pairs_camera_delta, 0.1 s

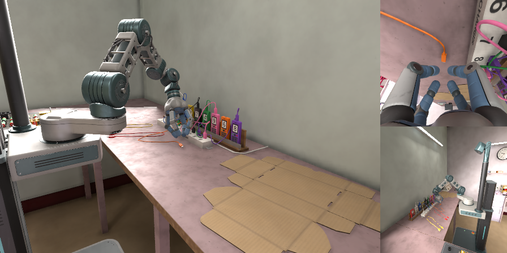R -40 27 1089, 20 96 -20, 89 -27 -36, 32, tips 0 -26 158, 25 0 157, 0 25 158, -25 0 158. Base. Camera 416, 1 -95 -30

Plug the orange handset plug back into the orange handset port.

position x=+1 y=+14 z=+4 rotation rx=-7.1 ry=-0.1 rz=-3.3 grip=-1 thumb thumb_x=+0 thumb_y=+0 thumb_z=+0 index index_x=+0 index_y=+0 index_z=+0 middle middle_x=+0 middle_y=+0 middle_z=+0 ring ring_x=+0 ring_y=+0 ring_z=+0 | base forward=+0 left=+0 turn_left=+0.0
